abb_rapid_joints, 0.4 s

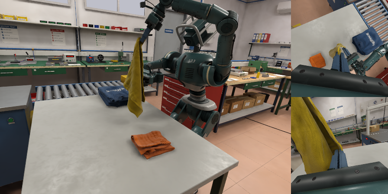R joints 78 22 -93 121 -13 -94 -90, 519 -13 1053, 100 8 0, 8 -100 1, 3. L joints 150 21 -122 73 -38 74 1, 504 68 1284, 37 -33 -87, -67 -74 0, 3. Torso joints 351. Base. Camera 931 826 1274, -49 -81 -33, -86 50 6
T_ROB_R: MoveAbsJ [77.9,22.5,-93.1,120.7,-13.4,-93.9,-89.7], vmax, fine, tool0;
T_ROB_R: g_MoveTo 2.7;
T_ROB_L: MoveAbsJ [150.1,20.6,-121.6,72.9,-37.6,74.0,0.8], vmax, fine, tool0;
T_ROB_L: g_MoveTo 2.7;
Set_torso [351.0];
Set_base [0.0,0.0,0.0];

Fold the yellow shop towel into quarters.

T_ROB_R: MoveAbsJ [88.2,21.1,-102.9,120.7,-7.2,-95.7,-79.8], vmax, fine, tool0;
T_ROB_R: g_MoveTo 0.0;
T_ROB_L: MoveAbsJ [150.2,20.6,-121.6,73.0,-37.6,73.9,1.0], vmax, fine, tool0;
T_ROB_L: g_MoveTo 0.2;
Set_base [0.1,-0.2,0.0];
